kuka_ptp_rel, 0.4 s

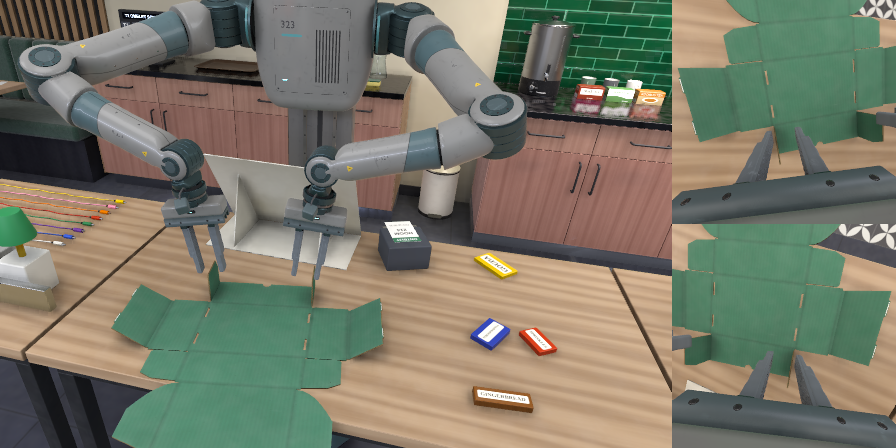R joints 77 43 -110 116 70 -61 74, 481 -174 113, -1 14 -99, 7 -99 -14, 40. L joints 75 26 -107 114 65 -67 97, 469 43 113, 1 -14 -99, 6 -99 14, 40. Torso joints 893. Base. Camera 1336 181 724, -87 -7 -48, -11 99 4

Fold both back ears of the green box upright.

R: PTP_REL {A1 -0.41, A2 -3.62, A3 2.26, A4 -19.42, A5 9.64, A6 0.37, A7 -17.96}
L: PTP_REL {A1 0.38, A2 1.01, A3 1.39, A4 -15.90, A5 8.43, A6 2.70, A7 -18.45}
SET_torso({t1 0.9})
